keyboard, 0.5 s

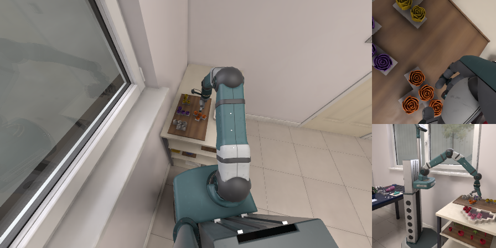R 111 727 609, -16 80 -58, 21 60 77, 24, tips 17 20 106, 17 74 107, 7 44 74. Base. Camera 805, 0 83 56, 100 0 0

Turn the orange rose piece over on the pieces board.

> f34 w1
